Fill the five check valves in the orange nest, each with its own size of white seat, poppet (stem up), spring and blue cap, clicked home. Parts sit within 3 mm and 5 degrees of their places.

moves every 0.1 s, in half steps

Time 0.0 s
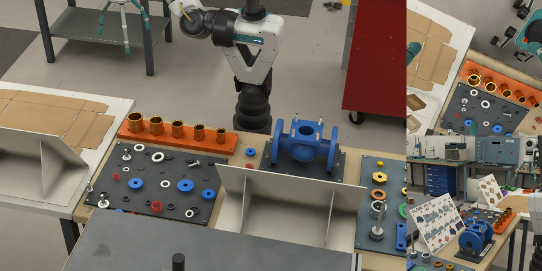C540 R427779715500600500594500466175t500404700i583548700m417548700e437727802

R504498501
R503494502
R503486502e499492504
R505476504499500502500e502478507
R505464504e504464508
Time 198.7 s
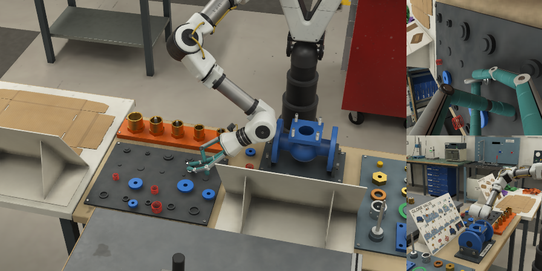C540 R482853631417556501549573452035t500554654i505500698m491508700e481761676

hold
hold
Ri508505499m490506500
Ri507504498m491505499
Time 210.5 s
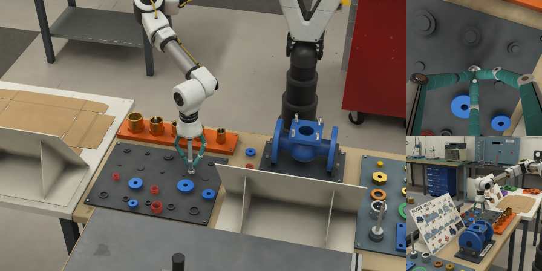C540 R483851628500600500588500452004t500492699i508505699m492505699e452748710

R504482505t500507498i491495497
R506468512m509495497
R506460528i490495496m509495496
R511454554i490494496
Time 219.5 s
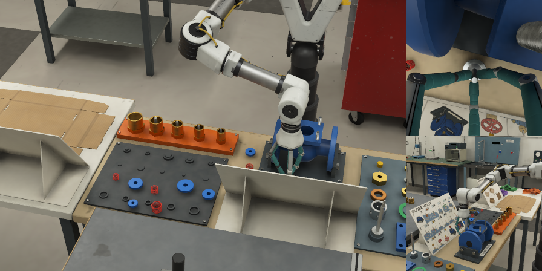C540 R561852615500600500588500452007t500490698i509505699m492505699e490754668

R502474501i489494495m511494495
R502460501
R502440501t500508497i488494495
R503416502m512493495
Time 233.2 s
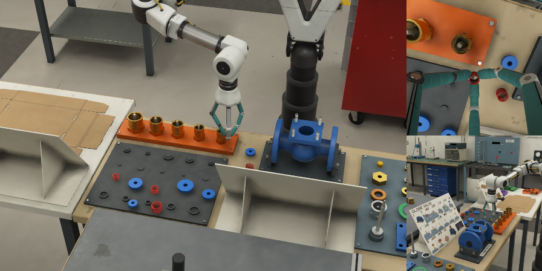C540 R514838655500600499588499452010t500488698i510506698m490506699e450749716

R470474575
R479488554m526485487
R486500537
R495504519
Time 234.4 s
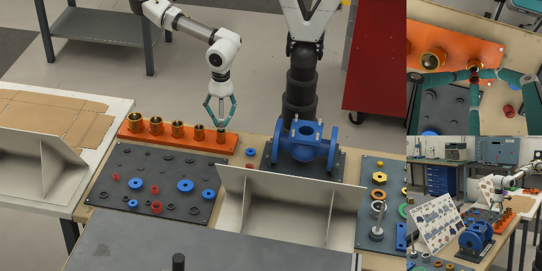C540 R509840665500600500588500452010t500488698i510506698m490506699e446748728

R502520501
R503516502
hold
hold
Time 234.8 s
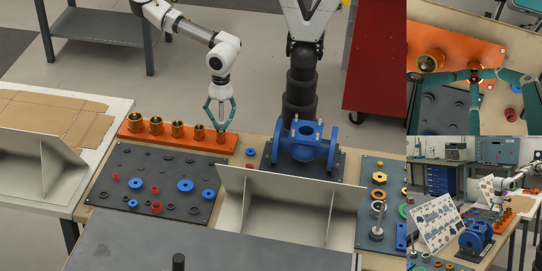C540 R509842665500600500588500452010t500488698i510506698m490506699e446750728

hold
Rt500513496i481488491m520489491
Rt500505499i493496498m507496498
Rt500499500i501500500m499500500
Rt500499500i501501500m499501500
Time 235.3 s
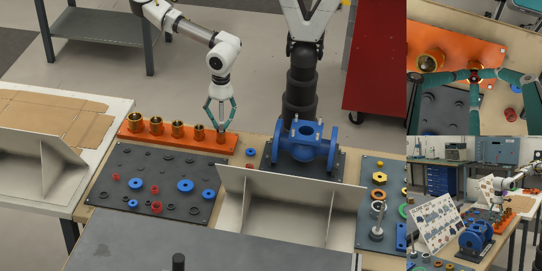C540 R509842665500600500588500452012t500487698i510506699m490506699e446749728

Rt500499500i502501500m498501500
Rt500499499i502502500m498501500
Rt500497499i504503500m496502500
Ri504503501m495503501
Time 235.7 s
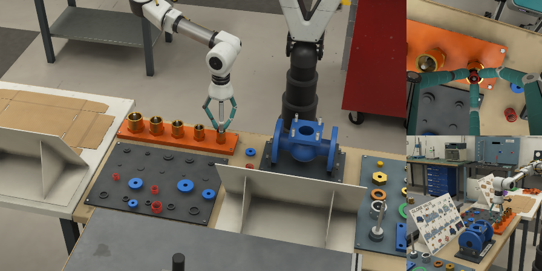C540 R509842665500600500588500452016t500484698i512508698m489507698e446749728

Rt500499500i504502501m495503501
Rt500501500i503502501m496502501
Ri501500500m496502501
R502492501i499499500m496502501
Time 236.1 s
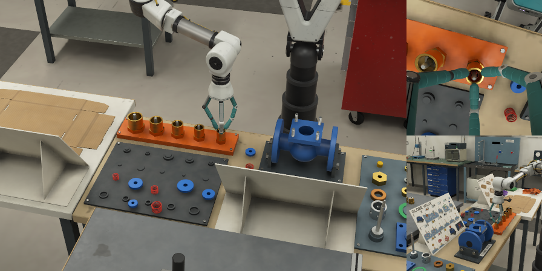C540 R509842665500600500588500452022t500484697i516510699m485509699e446750728

R500484500t500499501i501500500
R491474495t500497501
R476472489t500497501
R448480475t500497501
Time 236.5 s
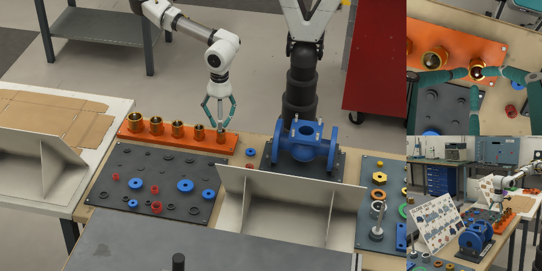C540 R507839664500600500588500452025t500481698i517510699m483510699e446748729

R421490462i501501501
R398500452e495484524
R385508447e495486519
R380510443e497488510
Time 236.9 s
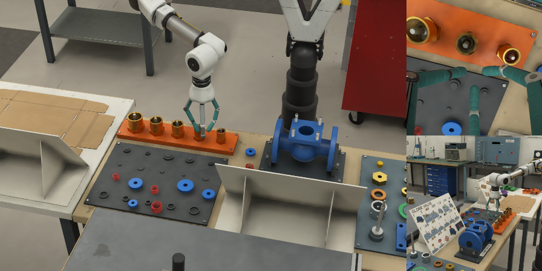C540 R491839656500600500588500452028t500480699i518511700m483510699e445746732

R377512443
R378512442
R378512442
R378512442
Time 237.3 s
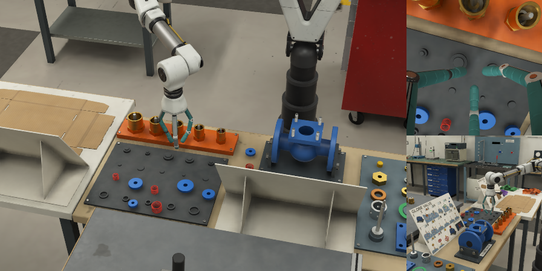C540 R466842644501600501588500452028t500480699i518511700m483510699e445745729

R380510443
R379510445
R380510443
R377512443e519508439
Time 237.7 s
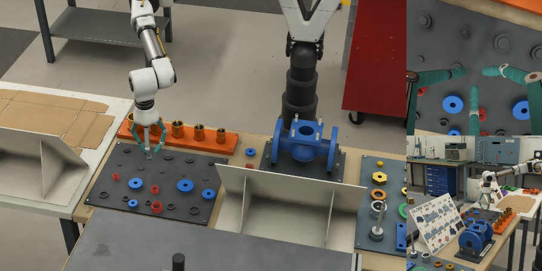C540 R447844635501600501588500452028t500480699i518511700m483510699e447747723

R380510443e526510424
R389508448e531512418
R403508456
R427506467
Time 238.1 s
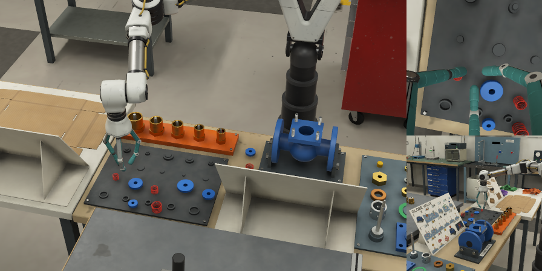C540 R427847624501600501588499452028t500480699i518511700m483510699e452748710

R447502477
R473498489
R490498497
hold
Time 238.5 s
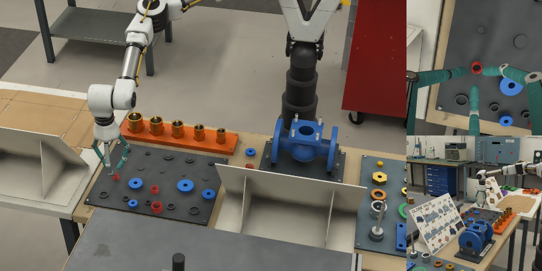C540 R419847621500600500588500452028t500480699i518511700m483510699e455750704

hold
hold
hold
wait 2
R506494502
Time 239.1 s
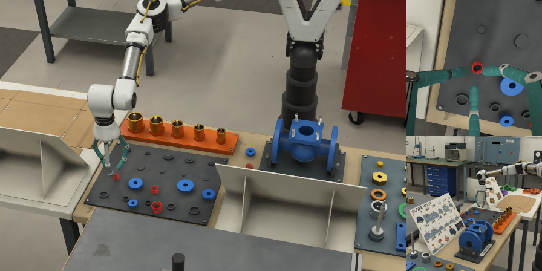C540 R419848621500600500588500452028t500480699i518511700m483510699e455750704

hold
hold
R503496502
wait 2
R505514506
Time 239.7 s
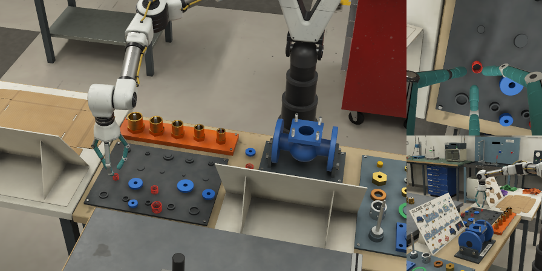C540 R419847621500600500588500452028t500480699i518511700m483510699e455750704

R507532510
R507542510
R505538506
R505528504
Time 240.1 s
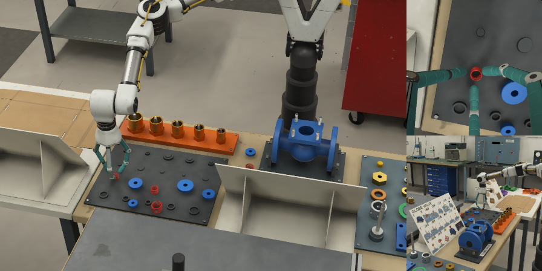C540 R420854622500600500588500452028t500480699i518511700m483510699e456753704

R505518504
hold
hold
R503498502
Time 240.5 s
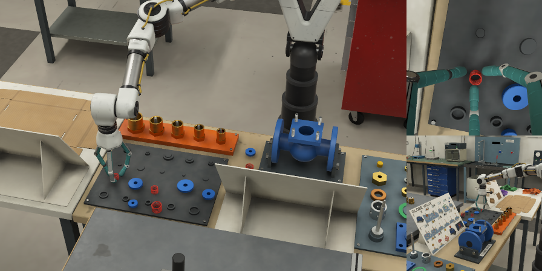C540 R420857622500600500588500452028t500480699i518511700m483510699e456755703

hold
hold
Rt500502501i497498500m501499501
Rt500504501i495497500m503498501
Rt500505500i495497500m504498500
